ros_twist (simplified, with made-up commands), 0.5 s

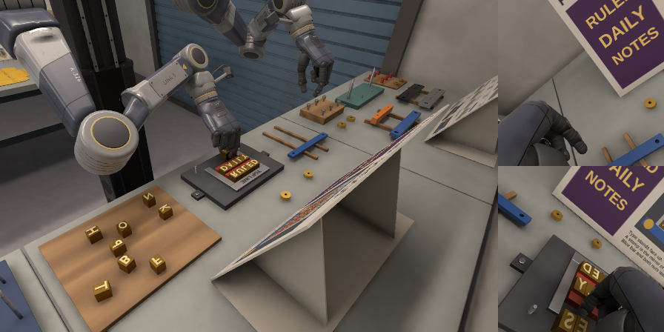R 319 98 887, 0 1 -100, 100 -5 0, 8, tips 14 31 124, 15 63 125, 7 45 63, -10 43 56, -22 42 51. L 410 325 1023, 0 0 -100, -100 1 0, 10, tips 15 -29 124, 15 -64 125, 6 -43 74, -10 -40 66, -21 -39 60. Base. Camera 771 -351 1305, -51 62 -59, 75 66 5

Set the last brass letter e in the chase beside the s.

right_twist: {linear: {x: 0.000, y: 0.000, z: 0.000}, angular: {x: 0.00, y: 0.00, z: 0.00}}
right_gripper: {position: 0.013}
right_thumb: {thumb_x: -0.002, thumb_y: -0.016, thumb_z: 0.002}
right_index: {index_x: -0.001, index_y: 0.014, index_z: 0.002}
right_middle: {middle_x: 0.000, middle_y: -0.002, middle_z: 0.006}
right_ring: {ring_x: 0.001, ring_y: -0.001, ring_z: 0.004}
right_little: {little_x: -0.001, little_y: -0.002, little_z: 0.002}
left_twist: {linear: {x: 0.000, y: 0.000, z: 0.000}, angular: {x: 0.00, y: 0.00, z: 0.00}}
left_gripper: {position: 0.010}
left_thumb: {thumb_x: 0.000, thumb_y: 0.000, thumb_z: 0.000}
left_index: {index_x: 0.000, index_y: 0.000, index_z: 0.000}
left_middle: {middle_x: 0.000, middle_y: 0.000, middle_z: 0.000}
left_ring: {ring_x: 0.000, ring_y: 0.000, ring_z: 0.000}
left_little: {little_x: 0.000, little_y: 0.000, little_z: 0.000}
cmd_vel: {linear: {x: 0.000, y: 0.000}, angular: {z: 0.000}}
